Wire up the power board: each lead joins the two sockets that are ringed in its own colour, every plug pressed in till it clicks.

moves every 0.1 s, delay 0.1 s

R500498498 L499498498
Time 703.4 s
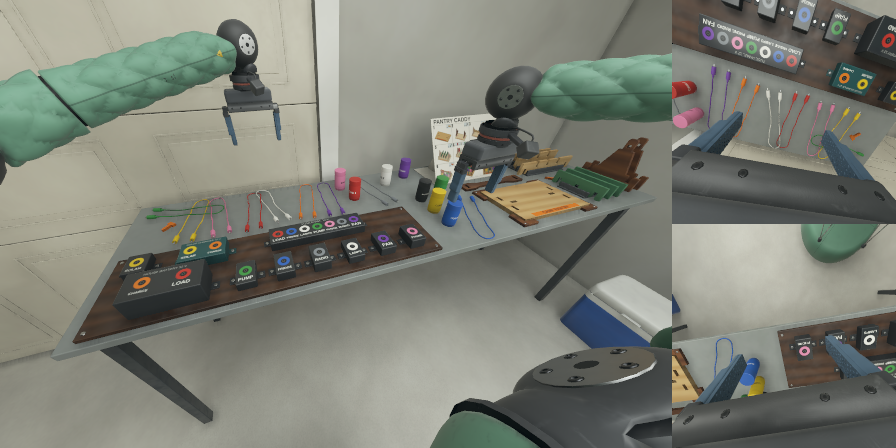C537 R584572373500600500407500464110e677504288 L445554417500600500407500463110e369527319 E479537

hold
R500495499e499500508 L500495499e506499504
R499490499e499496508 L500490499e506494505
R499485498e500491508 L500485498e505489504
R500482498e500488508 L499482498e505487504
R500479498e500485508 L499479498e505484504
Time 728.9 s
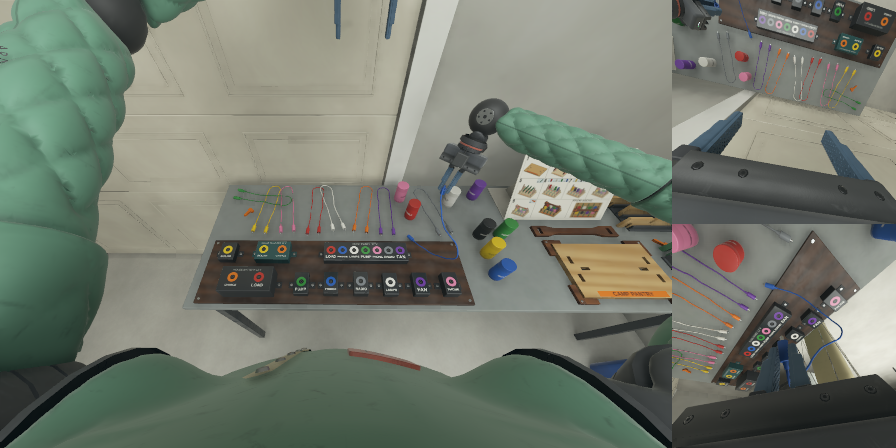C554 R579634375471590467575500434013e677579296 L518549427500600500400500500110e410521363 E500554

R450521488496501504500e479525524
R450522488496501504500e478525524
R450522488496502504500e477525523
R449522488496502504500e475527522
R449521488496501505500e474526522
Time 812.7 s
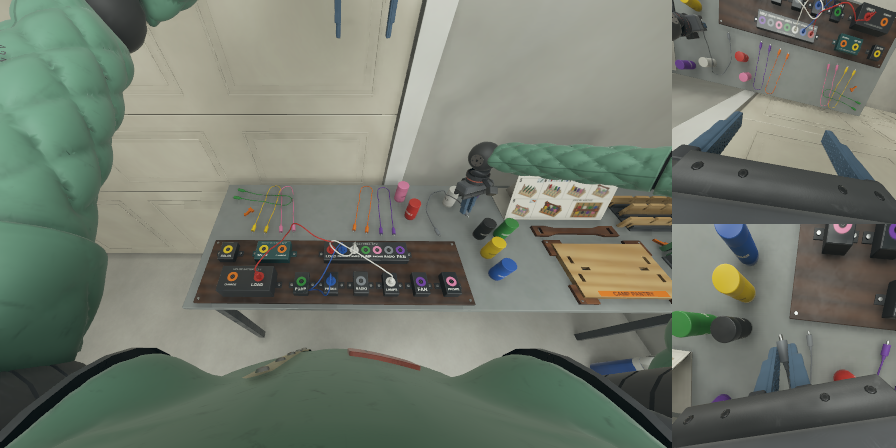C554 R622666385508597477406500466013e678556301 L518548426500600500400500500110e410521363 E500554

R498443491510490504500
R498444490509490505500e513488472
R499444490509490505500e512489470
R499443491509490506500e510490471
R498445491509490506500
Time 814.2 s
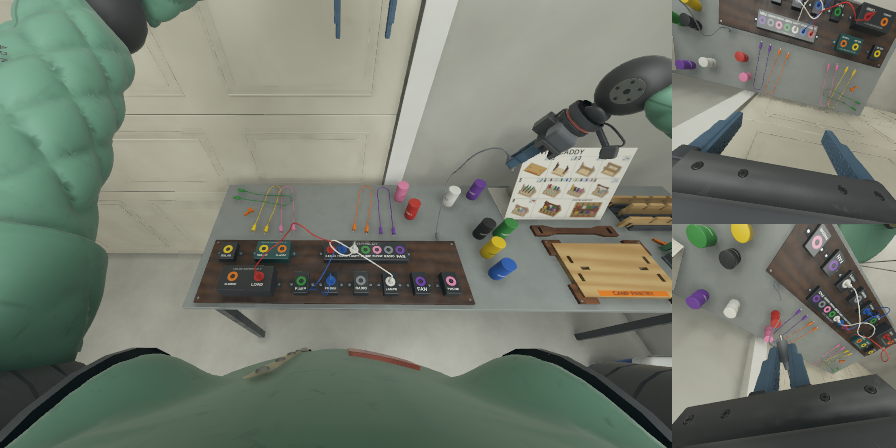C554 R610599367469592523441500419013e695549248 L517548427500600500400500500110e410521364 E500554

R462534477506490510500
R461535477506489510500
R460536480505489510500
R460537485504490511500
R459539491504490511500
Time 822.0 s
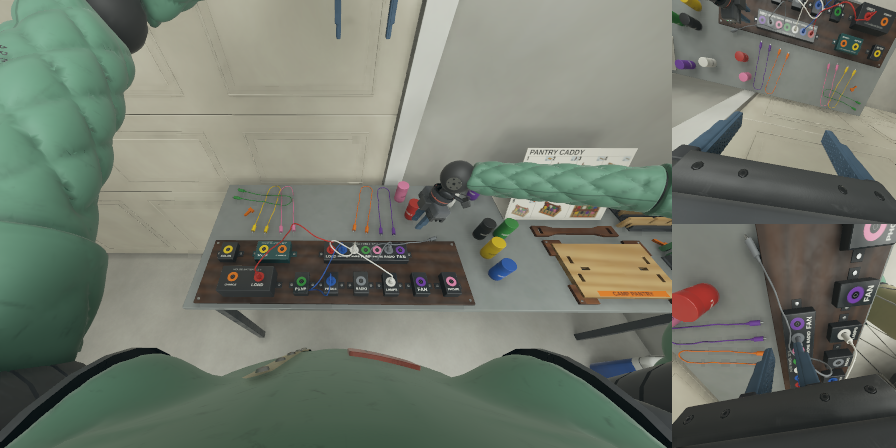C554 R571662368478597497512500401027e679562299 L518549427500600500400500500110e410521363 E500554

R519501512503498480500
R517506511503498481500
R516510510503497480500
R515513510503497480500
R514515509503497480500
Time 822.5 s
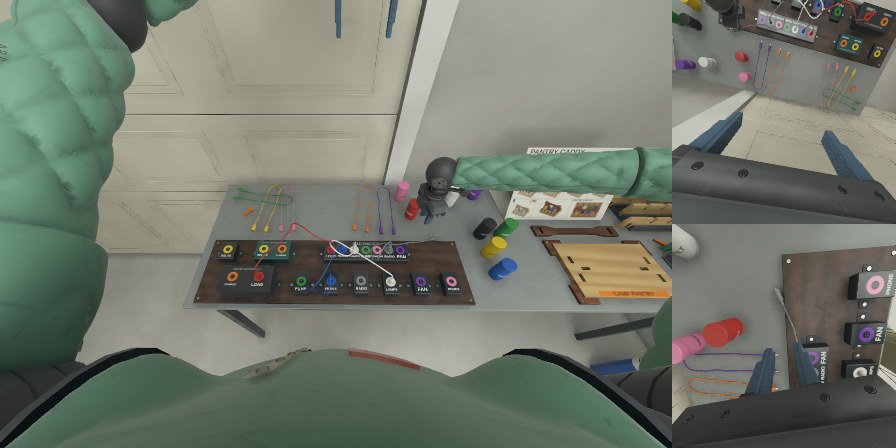C554 R581665374513599502516500401027e673559310 L518548427500600500400500500110e411521363 E500554

R514517508503497481500
R513519508504497480500e473508532
R511520507504497481500e472507532
R510523506505497480500
R508525504505498481500
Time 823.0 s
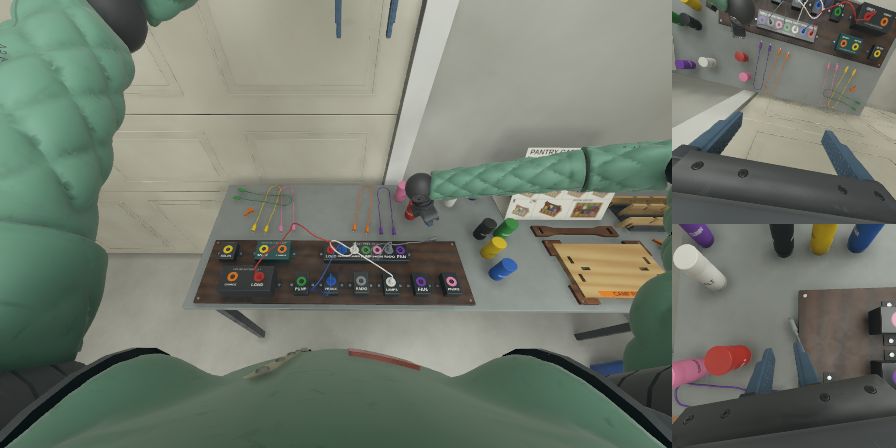C554 R589677379549587511522500402027e659563327 L518548427500600500400500500110e411521363 E500554

R505527502504498483500
R502527501503498485500
R500522500503498489500
R499516499503498492500
R499507498
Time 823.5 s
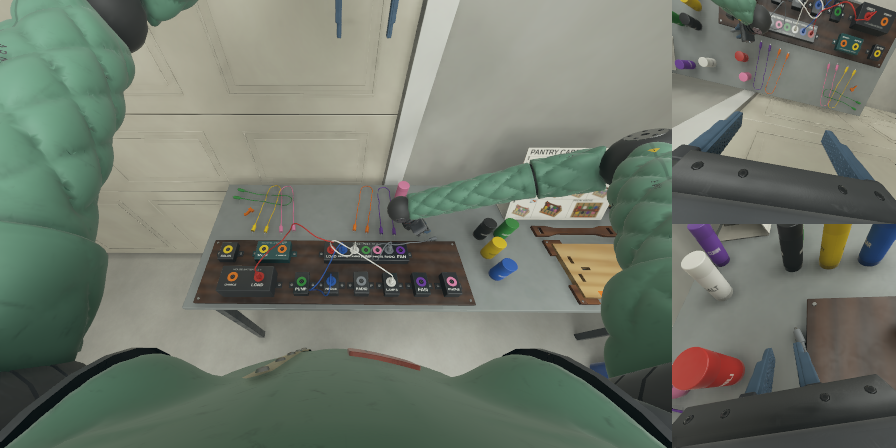C554 R591689380567573517525500403027e648571335 L518548426500600500400500500110e411521363 E500554

R499501498500500498500
R500498499
hold
R499498499
R499492499500499502500
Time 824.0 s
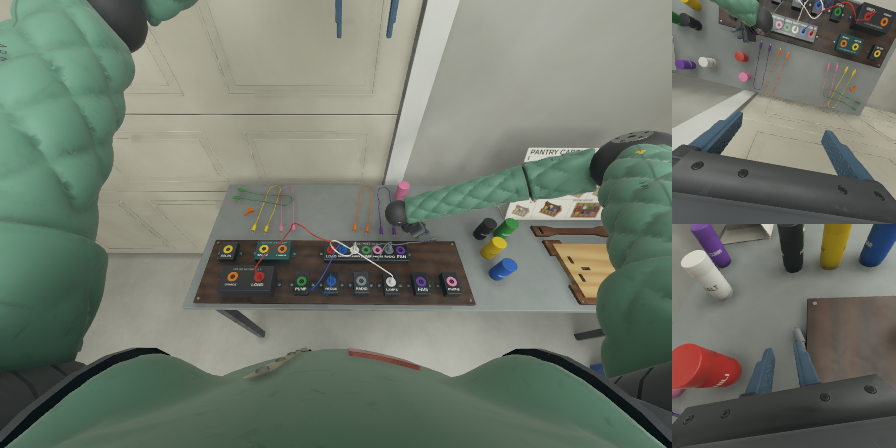C554 R591691380569571518525500403027e646573337 L518548426500600500400500500110e411521363 E500554

R499485499499499505500e506489497
R500475499498499508500
R500467498497498510500
R503461497496497513500
R507459496495496515500
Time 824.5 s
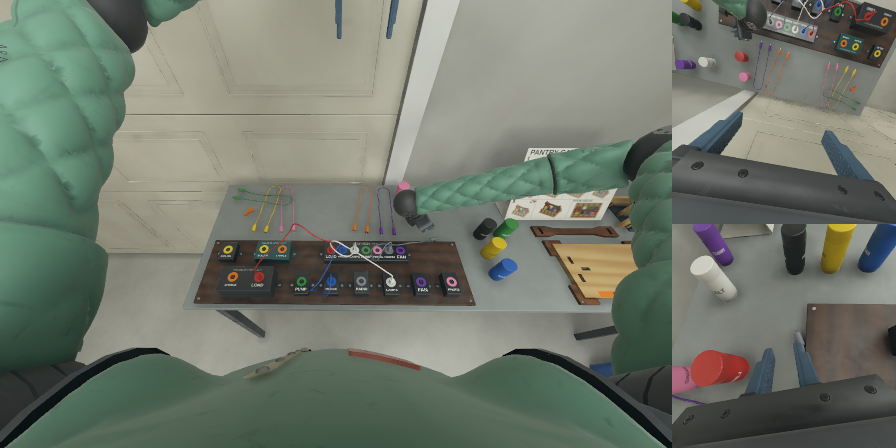C554 R591680380559579517528500404027e653566332 L518549426500600500400500500110e411521363 E500554

R512470495495496516500
R516486493495496516500
R516510494495497516500e522499472
R512528495495497516500
R505536497495497513500
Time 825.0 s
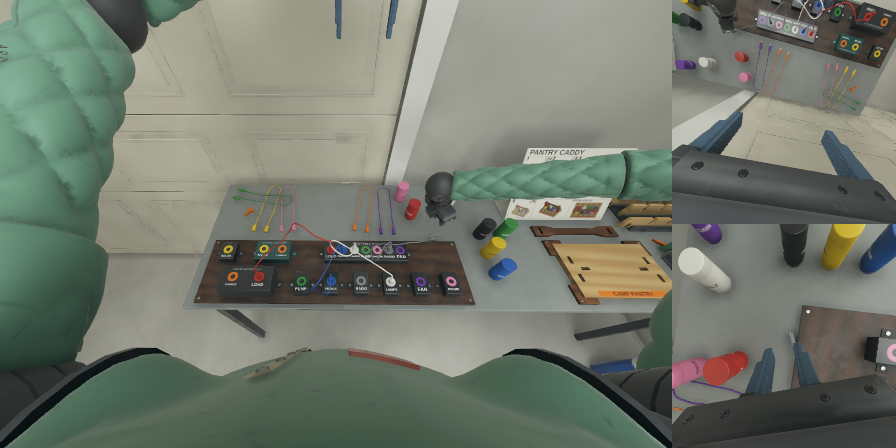C554 R598675378532594512534500406027e671558313 L518548427500600500400500500110e411521364 E500554

R502534498496497510500
R500526499497498507500
R499518498498499505500
R498508499
hold
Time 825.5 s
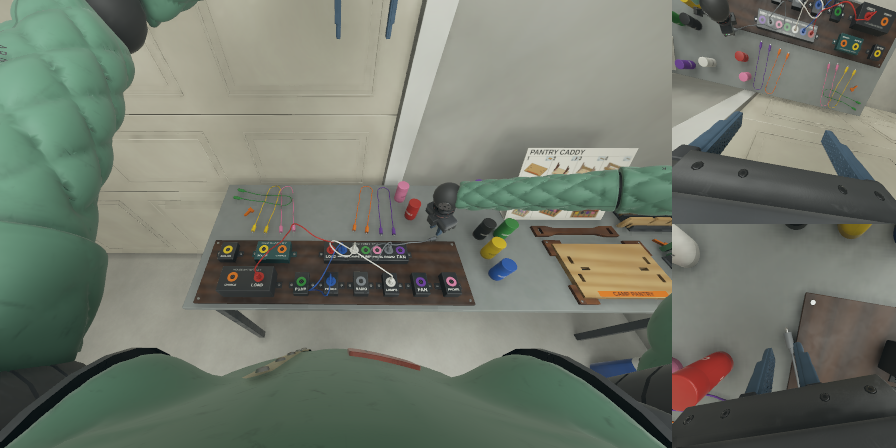C554 R599690377518598507538500407027e672564309 L518549427500600500400500500110e410521363 E500554

hold
hold
R500490499501500498500
R499481499502500495500
R498469499503500492500e496489508
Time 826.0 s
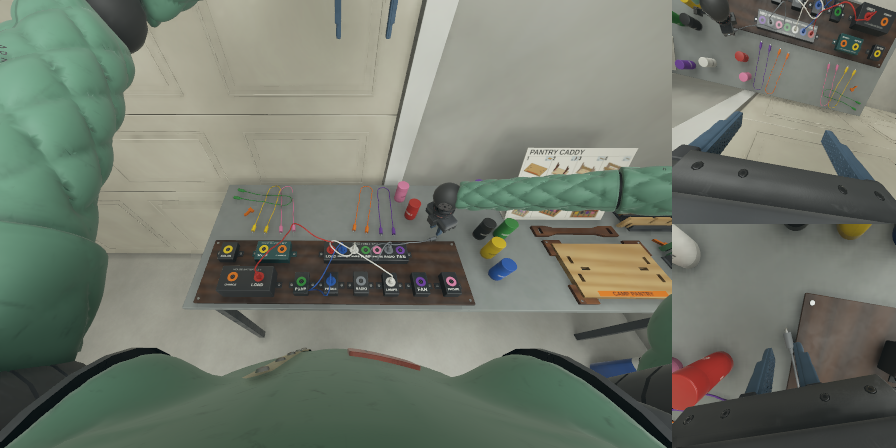C554 R599687377519598508538500407027e673564309 L518549427500600500400500500110e410521363 E500554

R495461497504499490500e495484510
R489458494506499487500
R482467490507499484500
R481499491507500483500
R485529493506500484500
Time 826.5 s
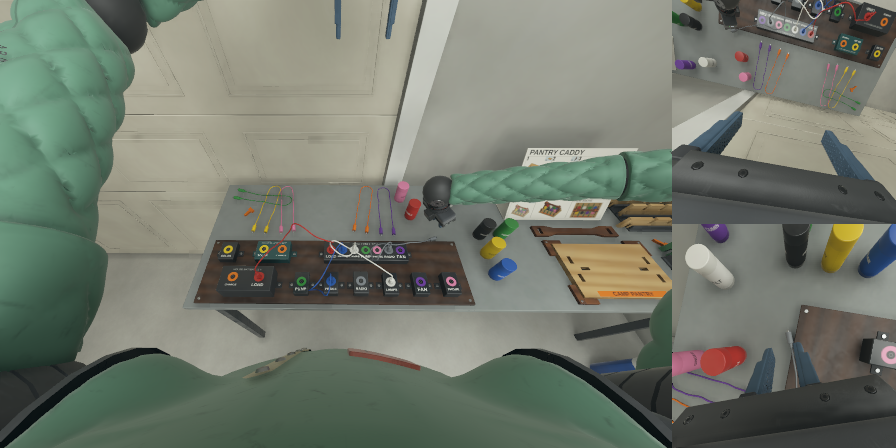C554 R594671375540590518539501408027e670557314 L518549427500600500400500500110e410521364 E500554

R492543496505500487500e466528536
R496539497504499490500e470527528
R499528498503499493500e484528512
R499519497e492528502
R499508497501500498500e496518500
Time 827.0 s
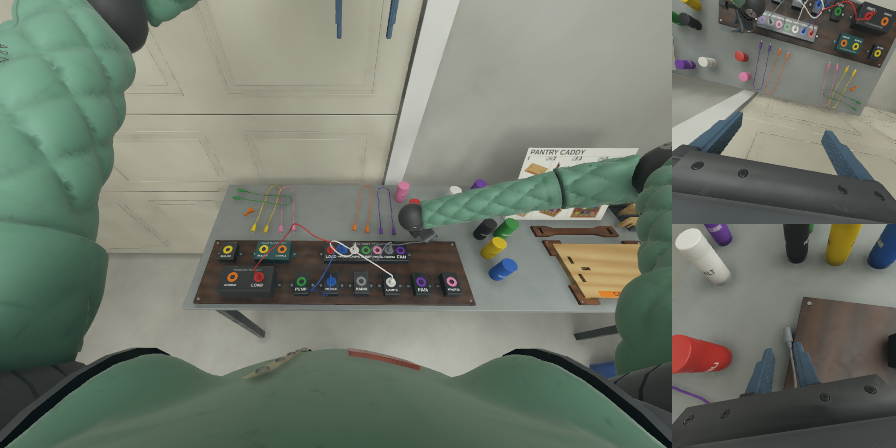C554 R592690373556579524540500408027e657572326 L518549426500600500400500500110e411521363 E500554

Re496509502
hold
R499499500
hold
hold
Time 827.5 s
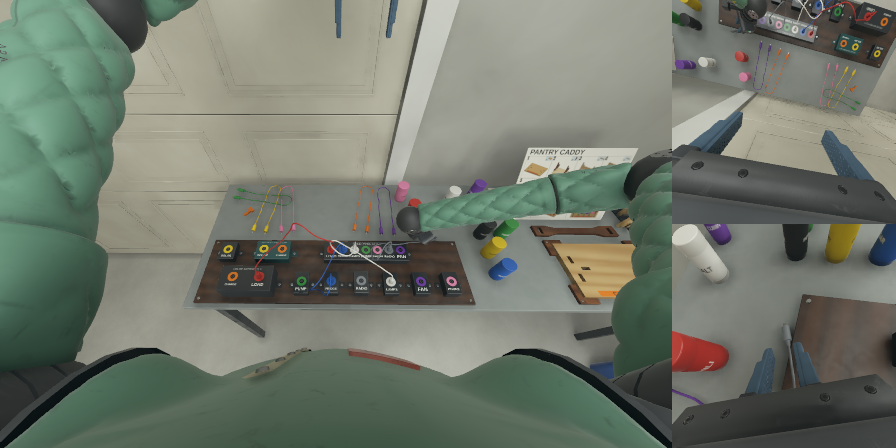C554 R591691374557579525540500408027e657574326 L518548427500600500400500500110e411521363 E500554

hold
R500498499
R500498499
hold
hold
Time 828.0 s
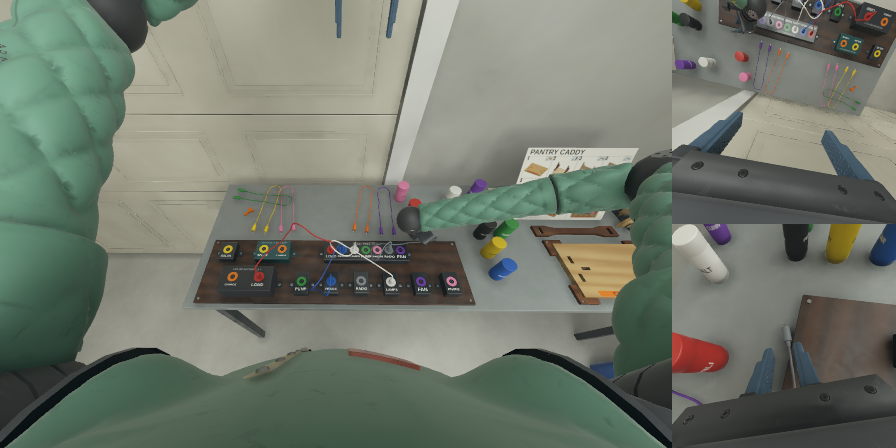C554 R592691374557579525540500408027e657574326 L518548426500600500400500500110e411521363 E500554

R506502502501500498500
R513507504502501496500
R518510506502501495500
R518511506502501495500
R514511504
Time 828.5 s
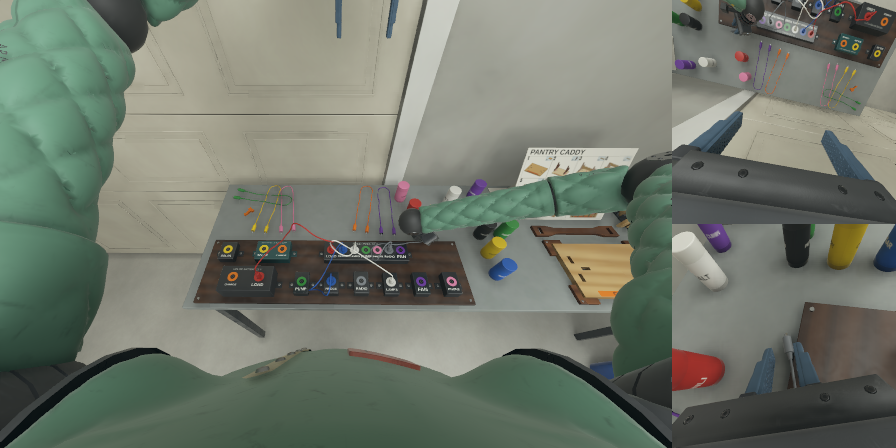C554 R599695376562574526538500408027e657576326 L518548427500600500400500500110e411521363 E500554

R508510503501500498500
R504506506
R501503509
R500503510
R500504508e490503509
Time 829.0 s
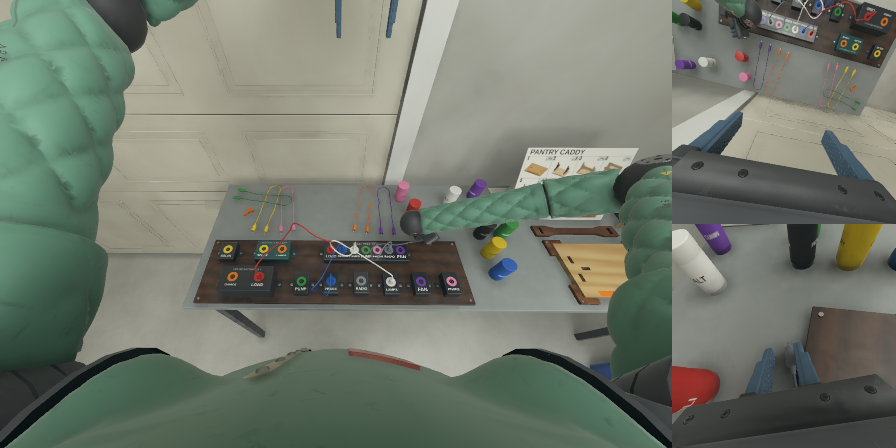C554 R601699380563573526538500408027e656578327 L518548426500600500400500500110e411521363 E500554

R499506506
R499506504
R499504501
hold
hold
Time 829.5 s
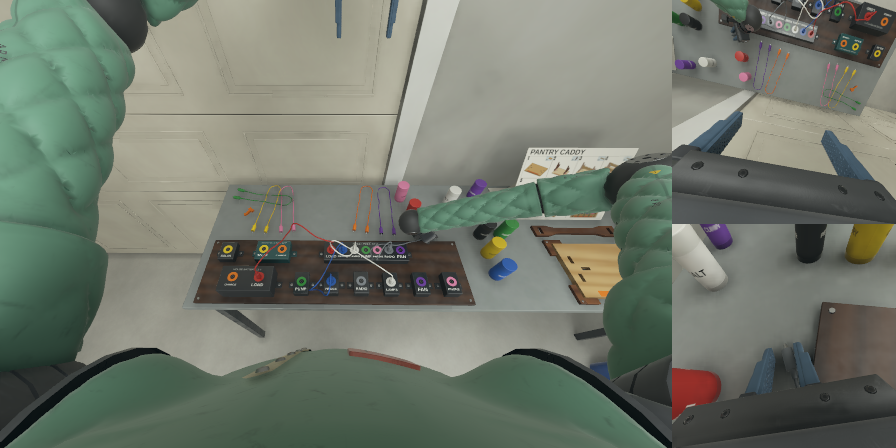C554 R601702382563573526538500408027e654579328 L518548426500600500400500500110e411521363 E500554

R499499499500500500473
hold
hold
hold
hold
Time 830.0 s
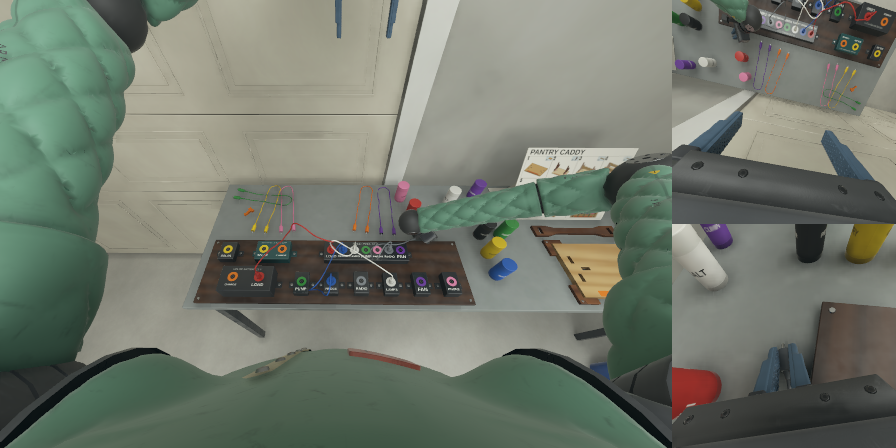C554 R601702383563573526538500408013e654579329 L518548427500600500400500500110e411521363 E500554

R500495499500502501500
R500489499499504503500
R499479499498507505500
R498470498497510507500
R496463496497512509500
R493463494498514511500e512484491
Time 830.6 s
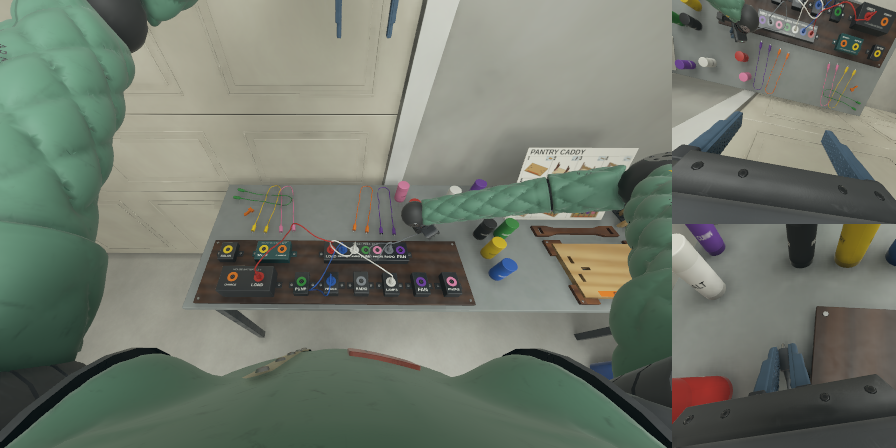C554 R601693382559579517527500404013e659573324 L518548426500600500400500500110e411521363 E500554

R490464492498515511500
R487465492498515512500
R485467489499515512500
R485467489500515512500
R484470489500515512500
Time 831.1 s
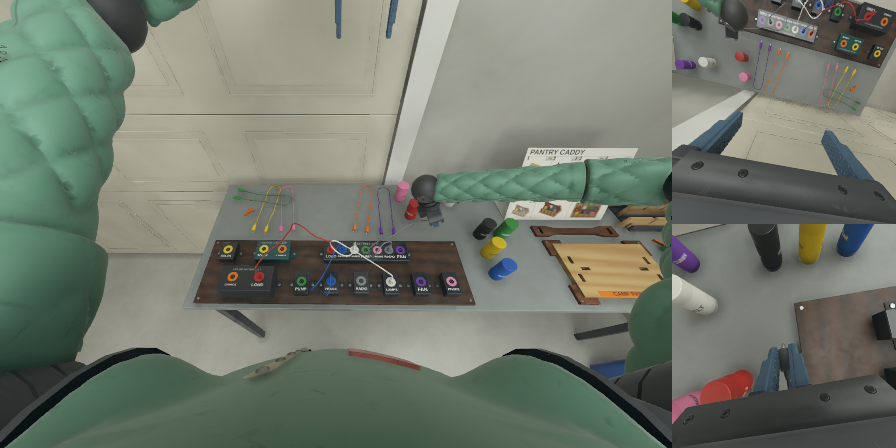C554 R595676378543590501501501400013e667567316 L518549427500600500400500500110e411521363 E500554

R483471489501515512500
R481475489501515512500
R479478490502515512500e505498493
R477482491503515511500e503498496
R475486491503515511500
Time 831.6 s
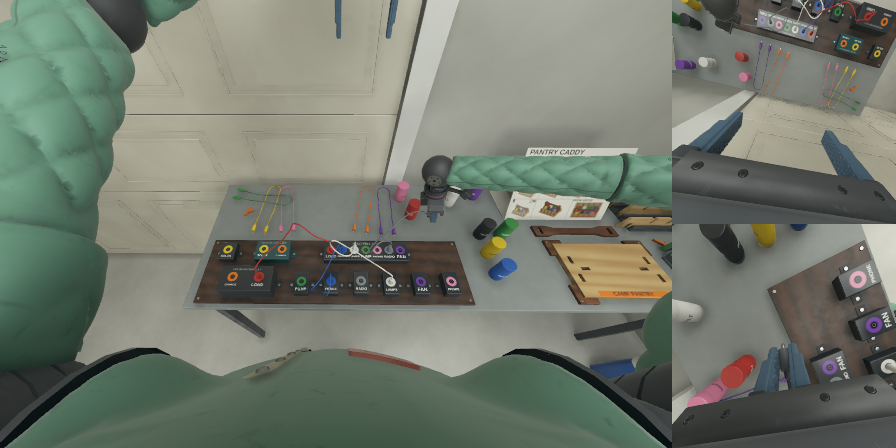C554 R585663373521598495473500404013e672564310 L518548427500600500400500500110e410521363 E500554

R473490491504515511500
R471492491505515511500
R470495492506514511500
R469498492506514511500
R468498492506515510500
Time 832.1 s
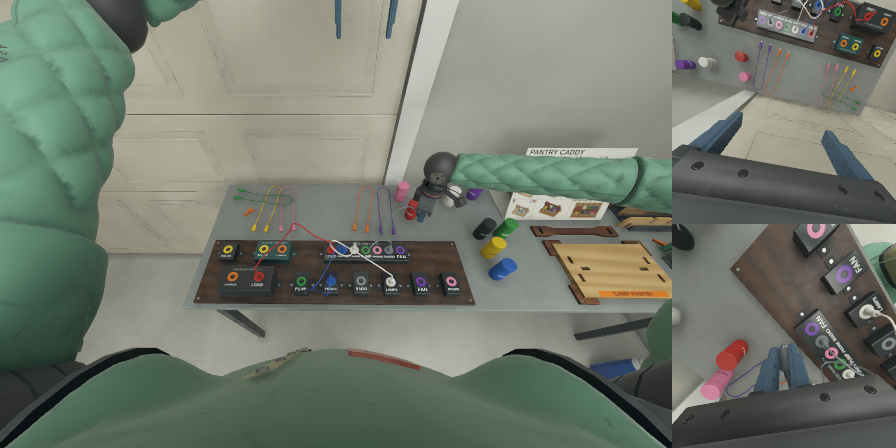C554 R571659369501600500449500414013e674568306 L518549427500600500400500500110e411521363 E500554

R467499492507515510500e497509503
R467498493508515510500
R467498492508515509500
R468499492509515508500
R468499492509514508500
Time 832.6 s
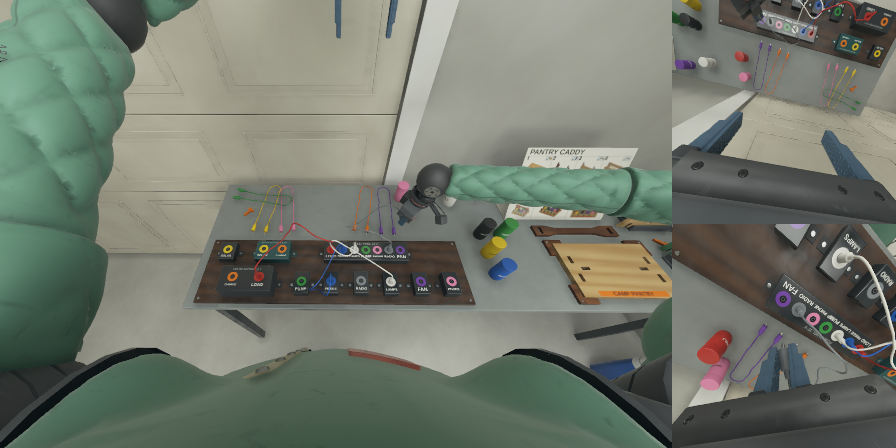C554 R556659366487598513429500430013e673571307 L518548427500600500400500500110e411521363 E500554

R468499491510515508500
R468499490510515507500
R469501486511515506500e487524509
R470502482511515506500
R472504476511515505500
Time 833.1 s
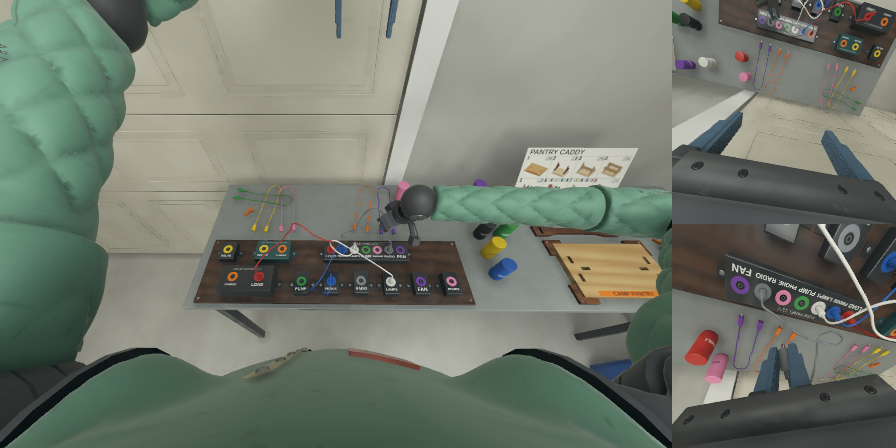C554 R540659361481592535413500451013e669583309 L518548427500600500400500500110e411521363 E500554

R474507469511515504500
R478509460511514504500e481542500
R481511453511513503500e481545496
R484514451511513502500e478548494
R486518451511513502500e474550491
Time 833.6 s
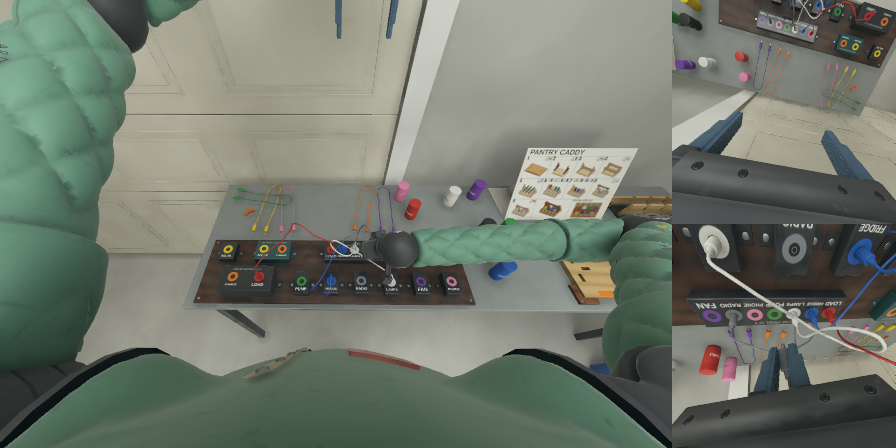C554 R528664344486582556403500476013e660603310 L518549427500600500400500500110e411521363 E500554

R489522462510513501500
R491528473510512501500
R495527486508509500500
R498522494506507500500e489517494
R500513499
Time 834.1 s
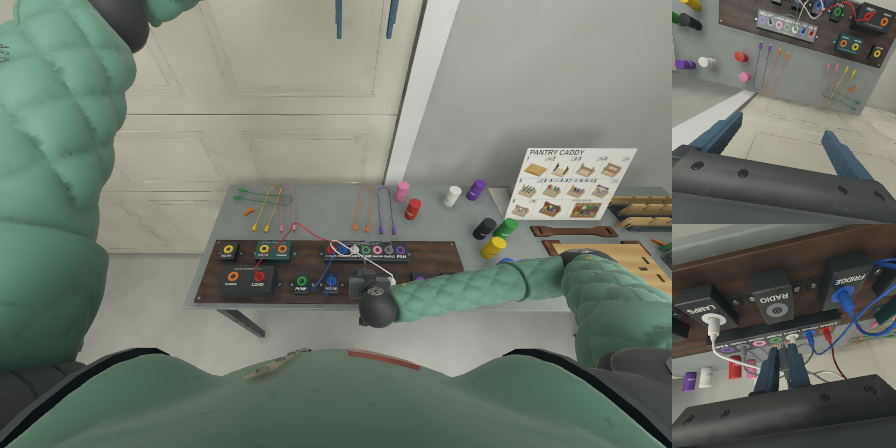C554 R523676327498570571400500497013e648628304 L518549427500600500400500500110e412521364 E500554

hold
hold
hold
hold
hold
R498499499
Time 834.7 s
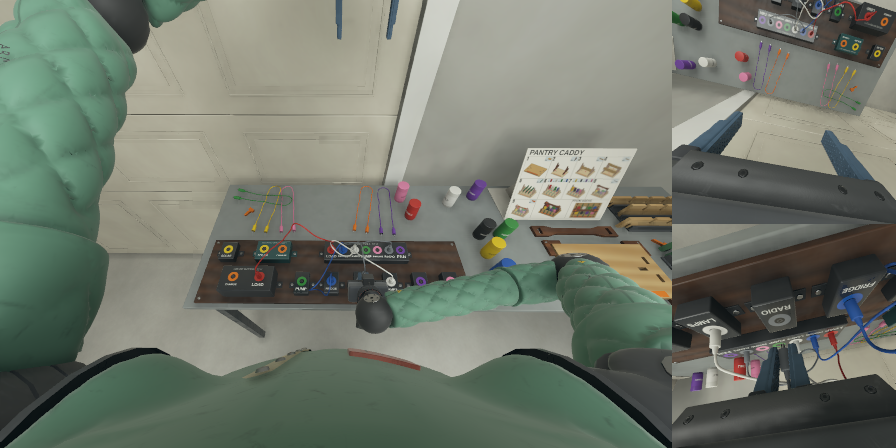C554 R524680327500568573400500500013e646630303 L518549427500600500400500500110e412521364 E500554

hold
R498499499
hold
hold
R499500499
R499505499499500500500
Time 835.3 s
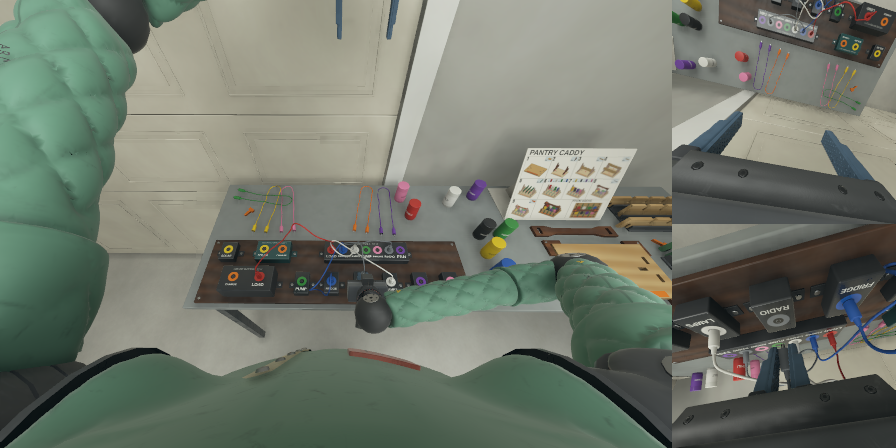C554 R523680327500568573400500500013e646630303 L518549427500600500400500500110e412521364 E500554

R499511498498500500500
R499515498497500500500
R499517498497500500500e499501501
R500513499e499499503
R499509500e499499502
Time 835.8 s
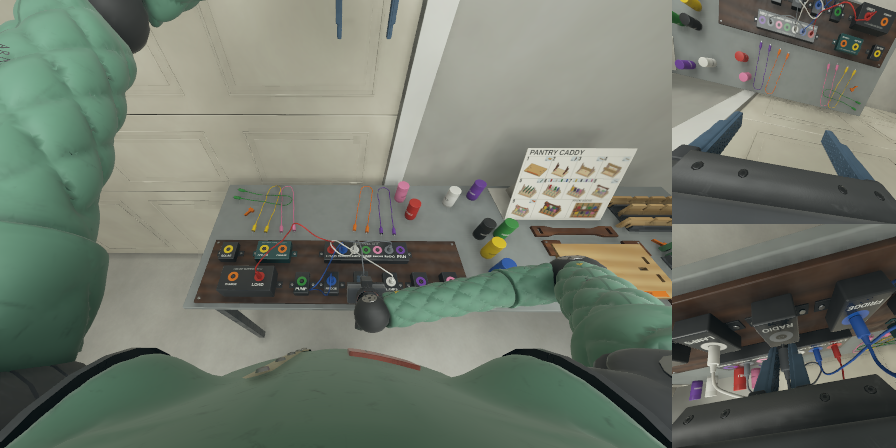C554 R523687327500571570400500500013e646631302 L518548427500600500400500500110e412521364 E500554

R499506500
R499506499
hold
hold
R499501498499500499500
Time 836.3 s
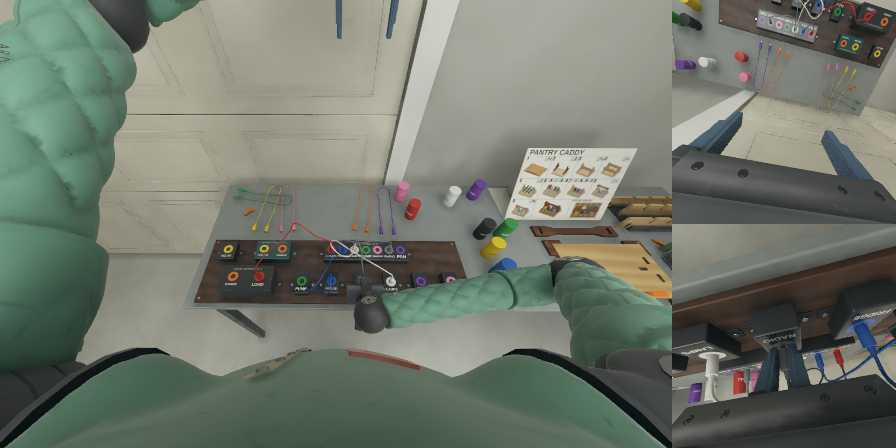C554 R523690328500571570400499500013e646632302 L518548427500600500400500500110e412521364 E500554

hold
R499501498499500500500
hold
hold
R499503498
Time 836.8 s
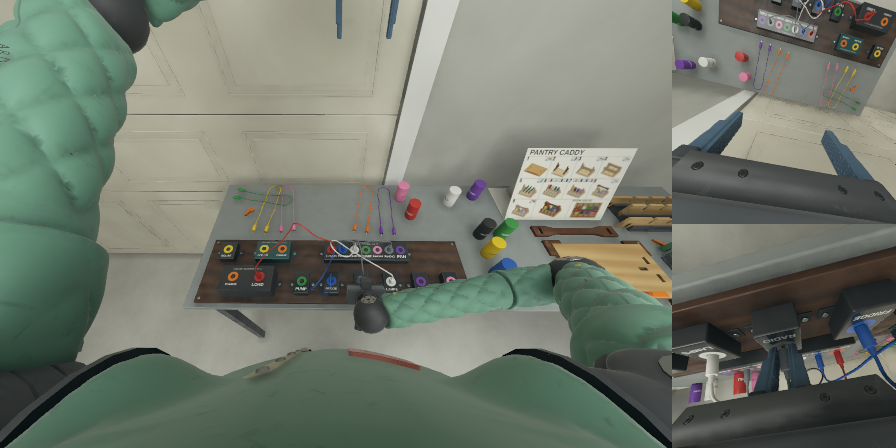C554 R523690327500571570400500501013e646632302 L518549427500600500400500500110e412521364 E500554

R499506498
R499508498
R499510498
hold
hold
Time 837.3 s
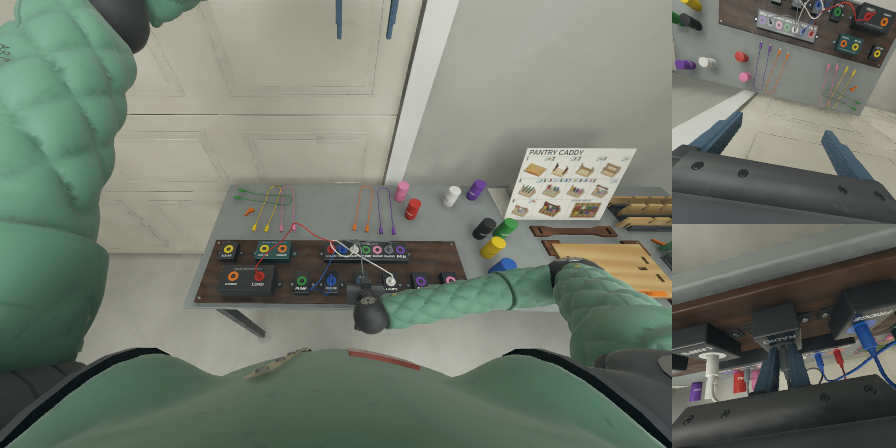C554 R523690328500570571400500501013e645632302 L518549427500600500400500500110e412521365 E500554

R499505498497500500510
R499500498497500500509
R499499498
R501498499
R500494500e501493505
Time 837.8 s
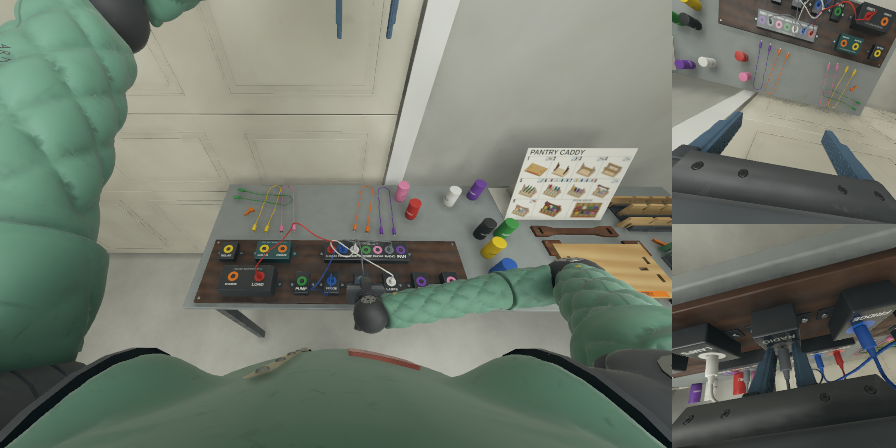C554 R523690327500572570400500501022e646632301 L518549427500600500400500500110e412521364 E500554

R499488500e501492507
R499483501e501492507
R499481503e502492507
R499483503
R499487501
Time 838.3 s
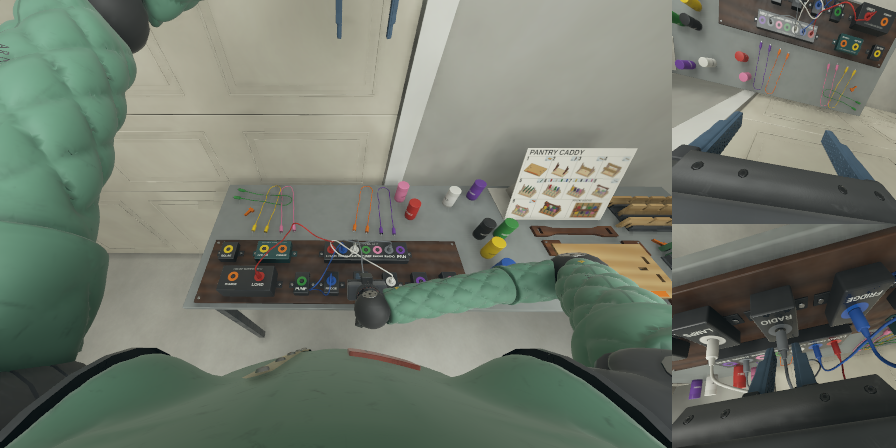C554 R523683329500572570400500500022e646630303 L518548427500600500400500500110e412521364 E500554

R499493500
R499496499
hold
hold
R499499499500500500478
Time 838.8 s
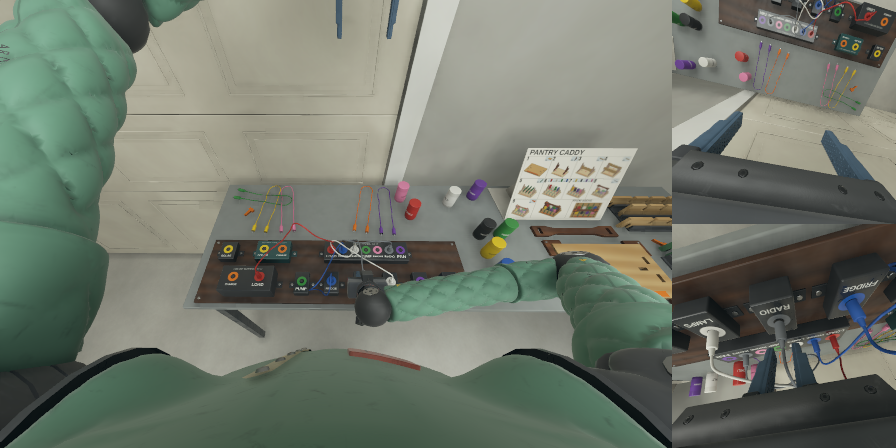C554 R523681329500572570400500501022e646629304 L518549427500600500400500500110e412521364 E500554

hold
hold
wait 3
R499500499
R499503499
R499506499
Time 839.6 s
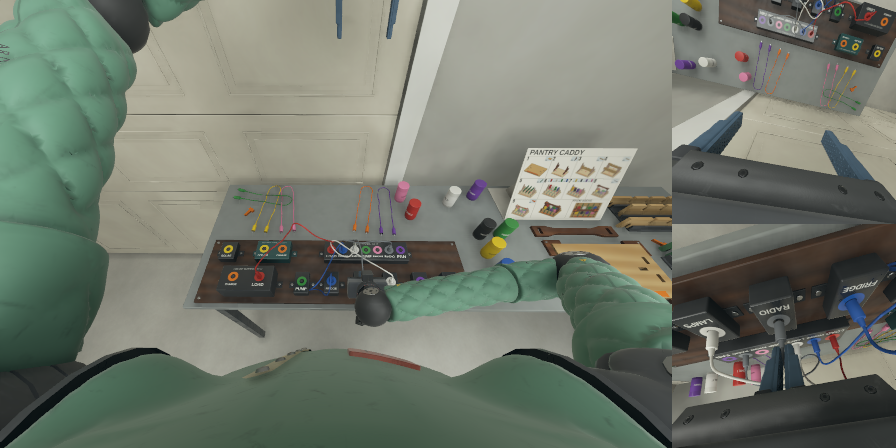C554 R523681329500572570400500501005e646629304 L518549427500600500400500500110e412521364 E500554

R499510499
R499513499
R499514499e499500501
R500517499e499500501
R500518498
